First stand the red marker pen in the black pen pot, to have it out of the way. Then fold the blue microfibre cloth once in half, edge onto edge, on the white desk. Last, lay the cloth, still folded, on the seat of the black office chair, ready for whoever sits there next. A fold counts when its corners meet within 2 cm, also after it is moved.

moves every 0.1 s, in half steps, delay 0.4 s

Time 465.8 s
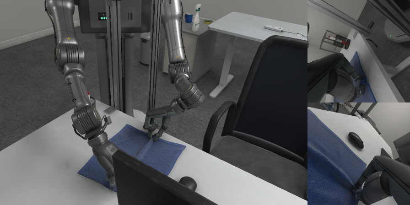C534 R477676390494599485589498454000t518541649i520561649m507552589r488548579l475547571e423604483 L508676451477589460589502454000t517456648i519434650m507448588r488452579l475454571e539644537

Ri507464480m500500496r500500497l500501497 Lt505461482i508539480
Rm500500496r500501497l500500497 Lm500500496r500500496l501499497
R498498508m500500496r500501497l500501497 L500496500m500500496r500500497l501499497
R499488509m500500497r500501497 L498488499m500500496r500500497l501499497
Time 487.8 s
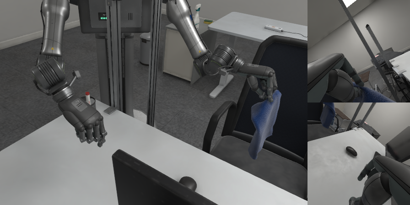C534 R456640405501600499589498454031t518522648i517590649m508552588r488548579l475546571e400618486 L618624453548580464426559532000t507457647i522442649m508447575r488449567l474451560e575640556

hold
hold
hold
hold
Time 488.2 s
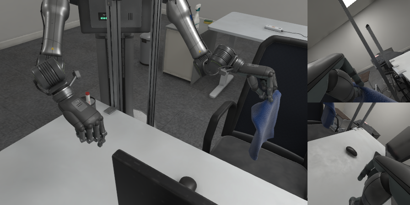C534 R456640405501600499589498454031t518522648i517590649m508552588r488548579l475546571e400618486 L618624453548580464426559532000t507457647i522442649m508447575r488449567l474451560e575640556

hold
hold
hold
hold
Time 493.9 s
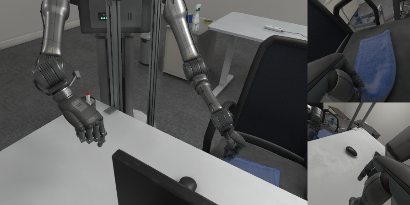C534 R456640405501600499589498454031t518522648i517590649m508552588r488548579l475546571e400618486 L603717464488599497404488477000t506458648i522445648m508447575r488449567l474451560e559641542

hold
hold
hold
hold
L496502502
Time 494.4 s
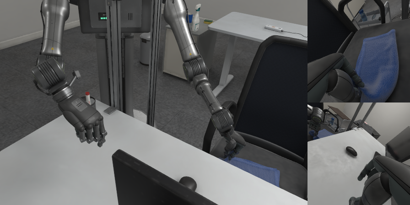C534 R456640405501600499589498454031t518522648i517590649m508552588r488548579l475546571e400618486 L603717464488599497405488471000t506458648i522445648m508447575r488449567l474451560e559639540

L493508505
L492512507t513488497i500503498m500501503r500501502l501501502
L492510507t512489499i498498500m500501507r500501505l501502507
Lt512496500i497489502m500503510r500504508l501502506
Lt513499500i496481503m500501509r500502508
Lt516503500i496477502m500500507r500501506l501502503
L499498502t512508499i497479497r500500503l501501503
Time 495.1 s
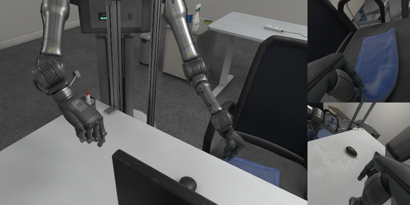C534 R456640405501600499589498454031t518522648i517590649m508552588r488548579l475546571e400618486 L602718465488599497405488471000t506458648i522445648m508447576r488449567l474451561e558640540

Lt506512499i499484497m500499501r500500502l500500502
Lt499511500i500493499l500500502
Lt496506501i501500501l500500502
L499492502t496506501i500500501
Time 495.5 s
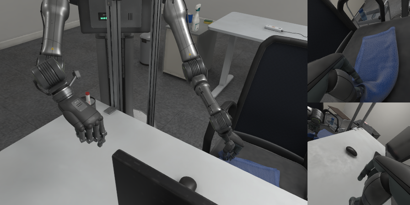C534 R456640405501600499589498454031t518522648i517590649m508552588r488548579l475546571e400618486 L602719465488599497405488471000t515458648i519432651m508449586r488452576l475453567e558640540

L498472503t498507501i500496501
L499448502500502500500t499503500i500499500
L503424502500504500500t499504500i500497500
L511414502498508499500t500506500i500495500
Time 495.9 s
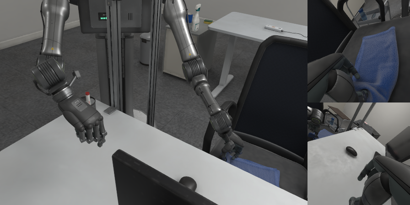C534 R456640405501600499589498454031t518522648i517590649m508552588r488548579l475546571e400618486 L602719465488599497405488471022t520471648i518415648m508448588r488452579l475454571e558640540

L531432502495522497500t500509500i500491500
L556464502492538493500t500510500i500490500
L575498502489552491500t500511500i500489500
L585516501487558490500t500509500i500491500
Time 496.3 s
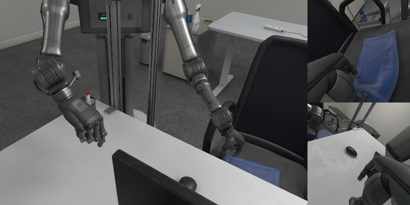C534 R456640405501600499589498454031t518522648i517590649m508552588r488548579l475546571e400618486 L602713465488599497405488472028t518476648i518413649m508448588r488452579l475454571e559641542

L588524500484560491500i500495500
L588526500484560491500
L588528500483560490500
L587528502484560488500
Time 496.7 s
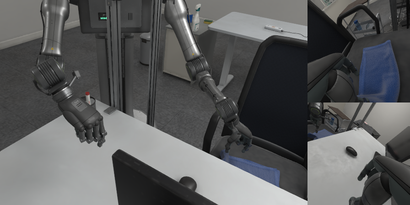C534 R456640405502600499589498454031t518522648i517590649m508552588r488548579l475546571e400618486 L609706465490599495401490489046t518488648i518400649m508448588r488452579l475454571e565642549

L584528502484558488500
L580524502484554491500
L565518503488544493500
L550510501490532494500
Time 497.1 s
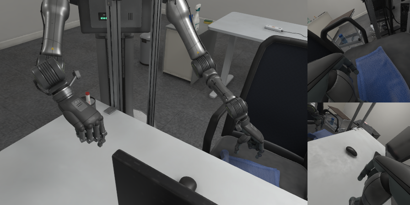C534 R456640405501600499589498454031t518522648i517590649m508552588r488548579l475546571e400618486 L622710464492599492402494520054t518493648i518396649m508448588r488452579l475454571e574642557

L531504502491518495500
hold
hold
hold
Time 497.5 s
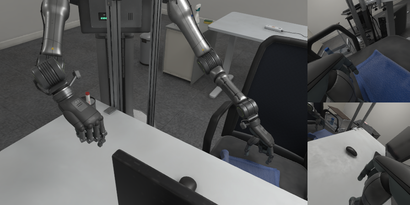C534 R456640405501600499589498454031t518522648i517590649m508552588r488548579l475546571e400618486 L635715464493599487414501550054t518494648i518396649m508448588r488452579l475454571e581638560

hold
hold
L497516498
L495534493
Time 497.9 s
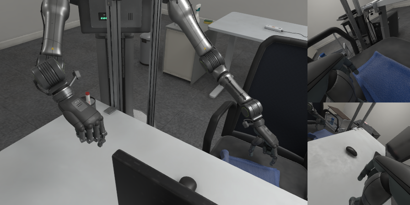C534 R456640405501600499589498454031t518522648i517590649m508552588r488548579l475546571e400618486 L641716464494598483420505560054t518494648i518396649m508448588r488452579l475454571e583636560

L493542492
L494536494501500498500
L495522501
L496508502
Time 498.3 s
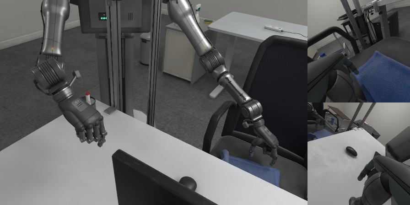C534 R456640405501600499589498454031t518522648i517590649m508552588r488548579l475546571e400618486 L641718464494598483420505559054t518494648i518396649m508448588r488452579l475454571e583636559

hold
hold
hold
hold
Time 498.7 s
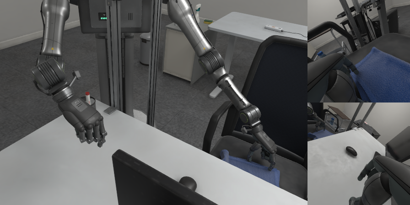C534 R456640405501600499589498454031t518522648i517590649m508552588r488548579l475546571e400618486 L641724462494598483420505559054t518494648i518395649m508448588r488452579l475454571e581633551

L498498503t500499499
L498500503t500502499i500497500
hold
L501500503500498500500t499501500i500498500
L502500501500496500500t499504500i500495500
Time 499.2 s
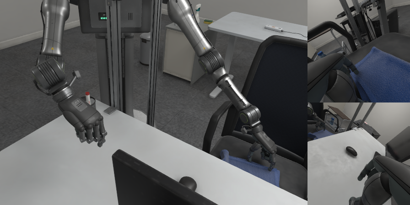C534 R456640405501600499589498454031t518522648i517590649m508552588r488548579l475546571e400618486 L641724462494598484420505559054t518494648i518395649m508448588r488452579l475454571e580633550

L503498502500494500500t499502500i500497500
L503498502t499504500i500494499
L503498502499496497500t500505500i500494499
Lt500505501i500494500
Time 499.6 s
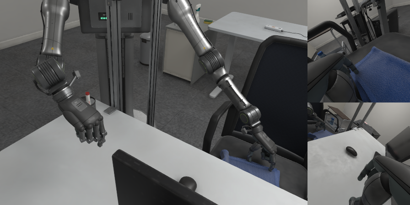C534 R456640405501600499589498454031t518522648i517590649m508552588r488548579l475546571e400618486 L641725462494598484420505559056t518495647i518394649m508448588r488452579l475454571e580632549

Li499496500
hold
L494500506500498500500t499501500i500501500
Lt500492501i501510502m500500498r500500498l500499498
